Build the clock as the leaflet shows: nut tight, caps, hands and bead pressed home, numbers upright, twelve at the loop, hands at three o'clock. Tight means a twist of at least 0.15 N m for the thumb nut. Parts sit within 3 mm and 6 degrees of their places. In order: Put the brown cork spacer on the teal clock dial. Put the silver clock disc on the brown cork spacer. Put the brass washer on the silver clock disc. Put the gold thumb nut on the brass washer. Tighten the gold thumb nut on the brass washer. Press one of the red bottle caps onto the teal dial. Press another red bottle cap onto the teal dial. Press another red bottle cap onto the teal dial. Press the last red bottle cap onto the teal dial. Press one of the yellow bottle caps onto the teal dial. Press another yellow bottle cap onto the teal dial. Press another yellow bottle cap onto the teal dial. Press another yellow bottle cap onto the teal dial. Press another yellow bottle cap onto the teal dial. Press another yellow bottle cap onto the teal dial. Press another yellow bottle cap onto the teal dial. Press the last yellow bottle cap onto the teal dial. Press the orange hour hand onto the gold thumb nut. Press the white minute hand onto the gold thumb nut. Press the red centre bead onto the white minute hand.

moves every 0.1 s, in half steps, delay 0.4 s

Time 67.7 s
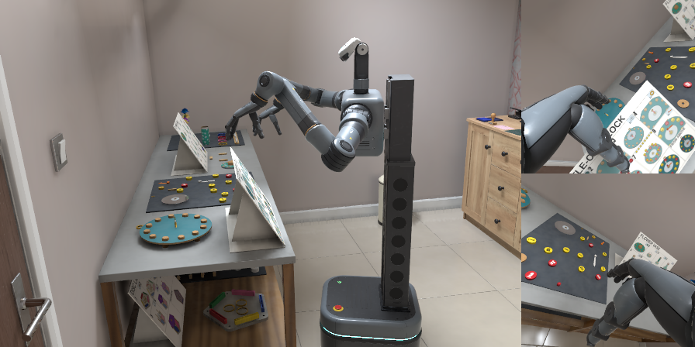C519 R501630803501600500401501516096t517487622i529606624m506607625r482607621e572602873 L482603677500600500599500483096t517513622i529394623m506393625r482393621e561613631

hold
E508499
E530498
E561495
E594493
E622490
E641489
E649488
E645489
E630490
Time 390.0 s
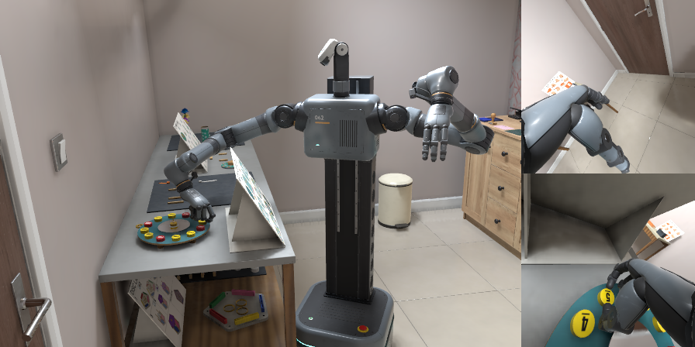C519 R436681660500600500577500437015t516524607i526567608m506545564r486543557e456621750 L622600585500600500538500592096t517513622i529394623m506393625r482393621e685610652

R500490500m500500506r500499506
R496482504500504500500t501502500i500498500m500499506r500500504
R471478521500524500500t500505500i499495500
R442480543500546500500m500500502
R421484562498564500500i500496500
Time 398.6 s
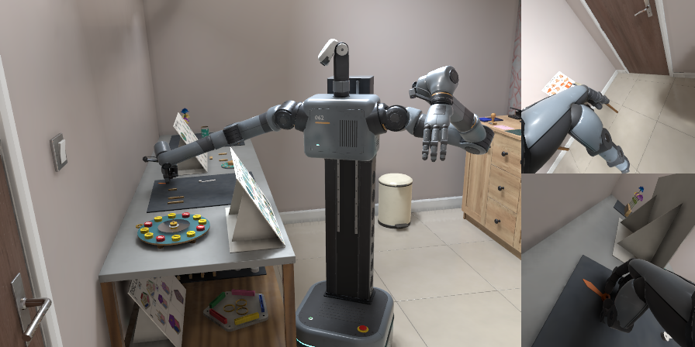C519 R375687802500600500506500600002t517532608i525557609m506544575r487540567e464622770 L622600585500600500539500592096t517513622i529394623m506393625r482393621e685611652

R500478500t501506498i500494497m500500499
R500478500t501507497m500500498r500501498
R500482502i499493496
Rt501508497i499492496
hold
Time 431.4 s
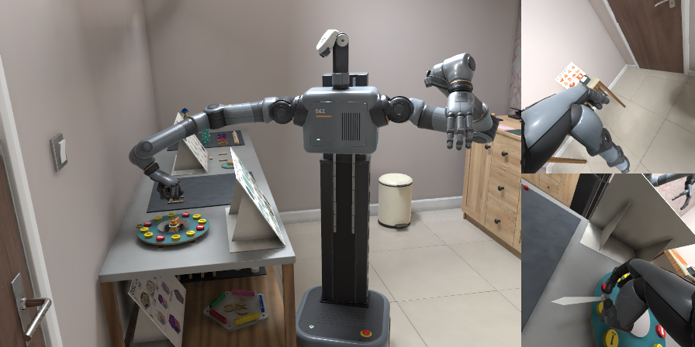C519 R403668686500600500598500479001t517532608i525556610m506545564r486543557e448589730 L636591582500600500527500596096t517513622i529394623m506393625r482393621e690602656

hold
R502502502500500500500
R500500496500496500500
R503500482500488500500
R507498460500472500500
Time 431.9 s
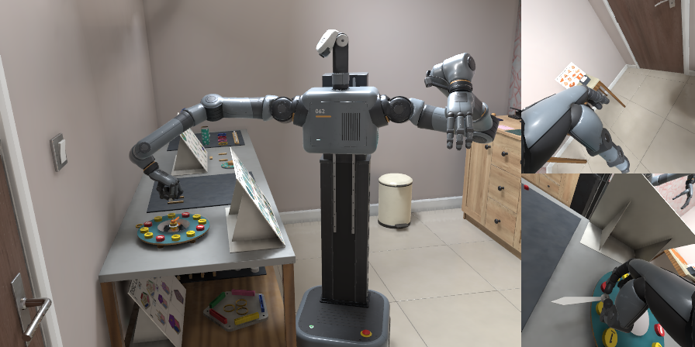C519 R403668686500600500598500479001t517532608i525556610m506545564r486543557e447583726 L636591581500600500527500596096t517513622i529394623m506393625r482393621e690602655

R513498433500452500500
R519500411502436500500
R526504400502424500500
R526504402502424500500
R522504417502432500500
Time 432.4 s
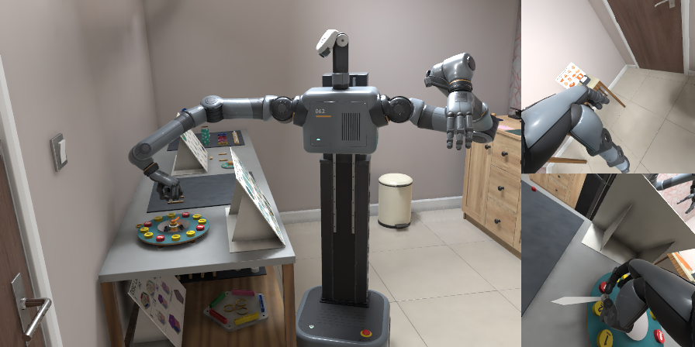C519 R404668682500600500599500489001t517532608i525556610m506545564r486543557e447586724 L636591582500600500527501596096t517513622i529394623m506393625r482393621e690602655

R519506441500448500500
R513510465500468500500
R505508482500484500500
R503504492500492502500
R500502498500498502500
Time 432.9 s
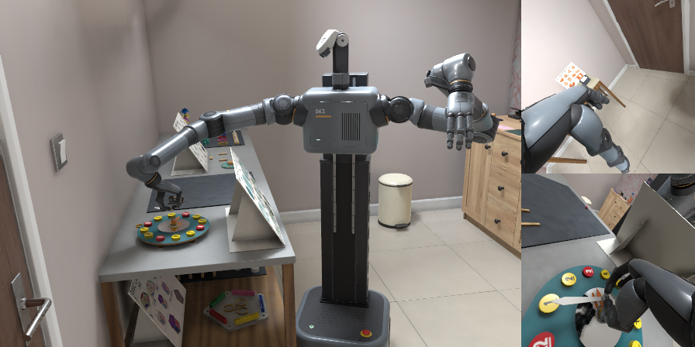C519 R410668659500600500586500550001t517532608i525556610m506545564r486543557e448597703 L636591581500600500527500596096t517513622i529394623m506393625r482393621e690602656

hold
hold
hold
hold
hold
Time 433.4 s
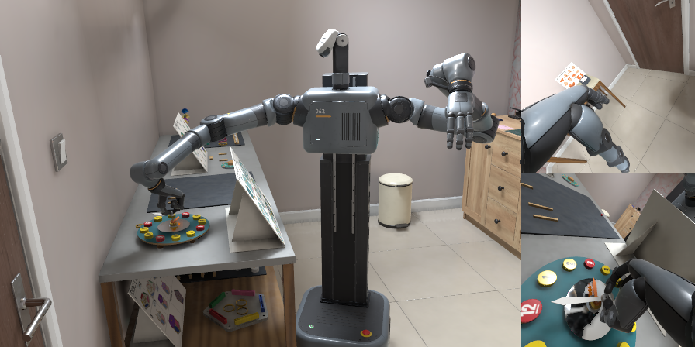C519 R412670653500600500577500564001t517532608i525556610m506545564r486543557e450599698 L636591581500600500527500596096t517513622i529394623m506393625r482393621e690602656

hold
R502502502500498500500
R502506504
R502508502
R500508500
R500510500
R500510500
R500510502
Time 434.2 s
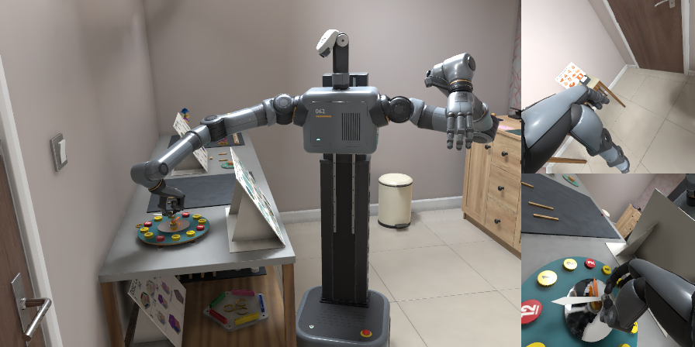C519 R412671654500600500576500565001t517532608i525556610m506545564r486543557e450600699 L636591581500600500527500596096t517513622i529394623m506393625r482393621e690602655

R500510502
R500510500
R500510500
R500510500
R500508500
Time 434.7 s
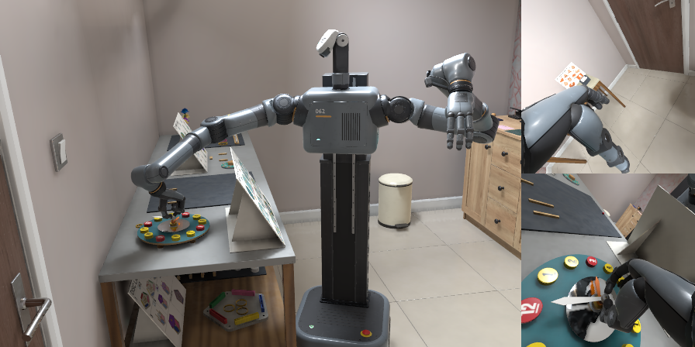C519 R412674654500600500576500565001t517532608i525556610m506545564r486543557e450601698 L636591581500600500527500596096t517513622i529394623m506393625r482393621e690602656

R500500500
hold
hold
hold
hold
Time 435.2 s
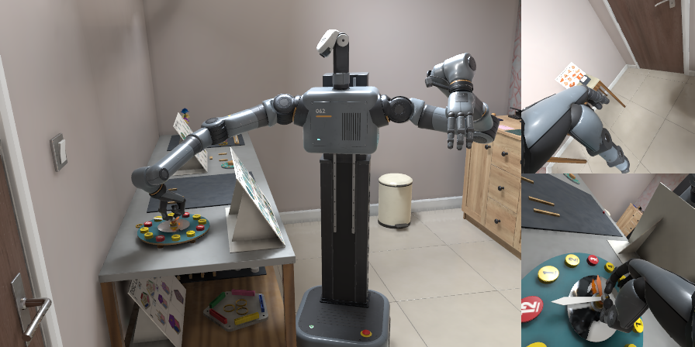C519 R412675654499600500576500565001t517532608i525556610m506545564r486543557e450602697 L636591582500600500527500596096t517513622i529394623m506393625r482393621e690602656

hold
R500506500t504523486i498479484m500500499r500500499
R500512500t505527483i498476481
R500518500i498476480
R500524500
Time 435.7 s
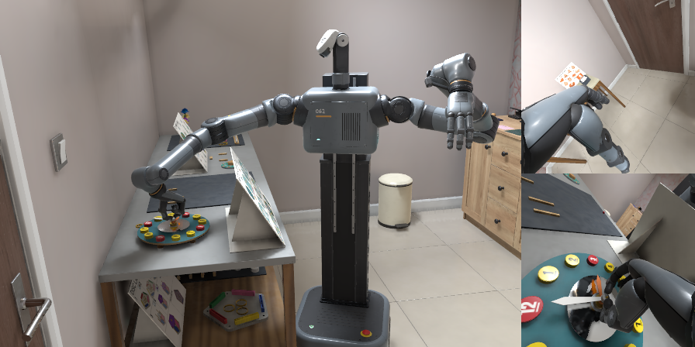C519 R412675654500600500576500565001t517532608i525556610m506545564r486543557e450602697 L636591581500600500527500596096t517513622i529394623m506393625r482393621e690602656

R498530500500500498500
R498534500
R498534500
R498534500
hold
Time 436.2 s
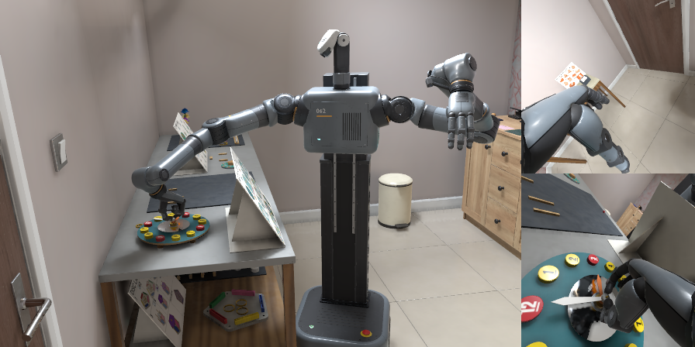C519 R412675654499600500577501564002t517532608i525556609m506545563r486543556e451603696 L637591582499600499527501596096t517513622i529394623m506393625r482393621e690602656

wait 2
R498526500t502515493i499486492
R498518500t500501500i500499500
R498510500t500499500i500501500
R498502500i500500501
Rt500498501i500501500
R500498500t500498500i500502500
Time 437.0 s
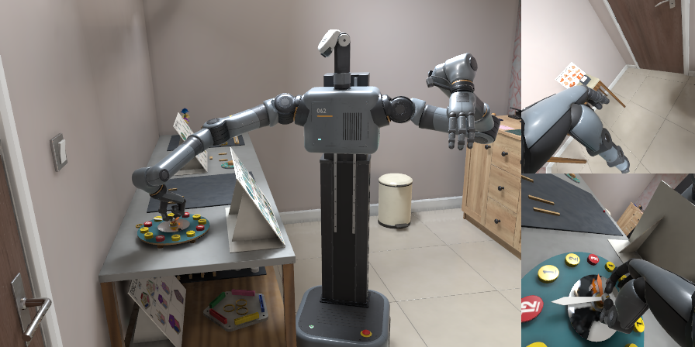C519 R412676654499600500576501564002t517532607i525556608m506545563r486543556e451603696 L637592582499600499527501596096t517513622i529394623m506393625r482393621e690602656

Rt500494501i501509500m500499503r500499502
Rt500496500i501509500m500499507r500499505
Ri500506500m500499509r500500506
R500498500r500499505
R500486500m500500505r500499505
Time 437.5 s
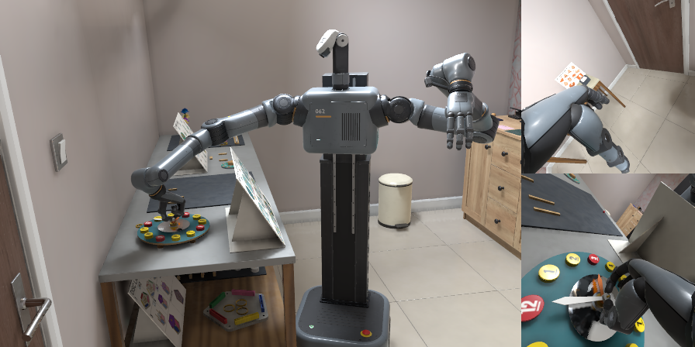C519 R412676654500600500576500564004t517530607i525558609m506545563r486543556e451603697 L636591581500600500527500596096t517513622i529394623m506393625r482393621e690602655

R500474504500502500500t500498500i500502500
R498468528500518500500r500499503
R496470556500538500500r500499502
R494480582498554498500
R495490596498562498500
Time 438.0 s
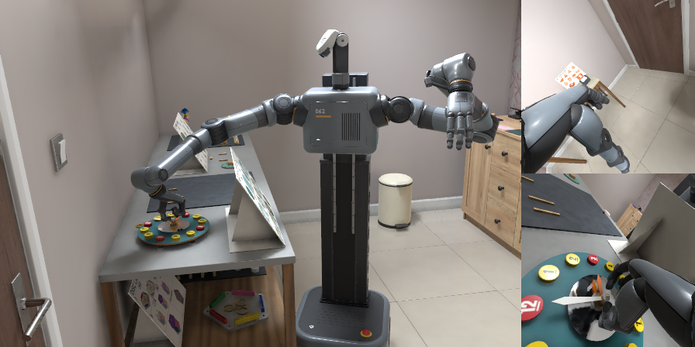C519 R412674653500600500576500564012t517527607i526566609m506543573r487541564e450601698 L636591581500600500527500596096t517513622i529394623m506393625r482393621e690602655

R496496602498566498500e495436592
R501500596500564498500
R504500581500554498500
R505502567500544500500
R502502546500530500500
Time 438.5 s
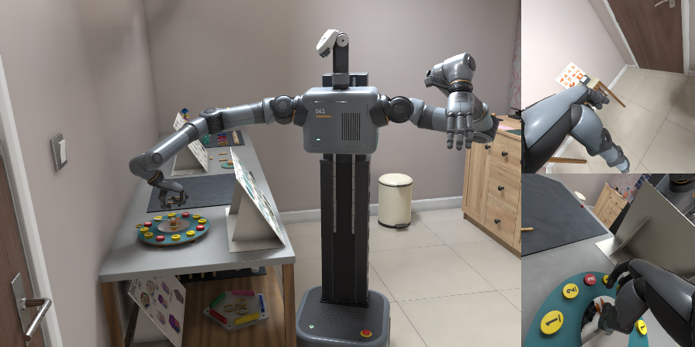C519 R411668669500600500594500533014t517525607i526568609m506543574r487540567e447593716 L636591581500600500527500596096t517513622i529394623m506393625r482393621e690602655

R502502528500518498500
R501500512
hold
hold
hold
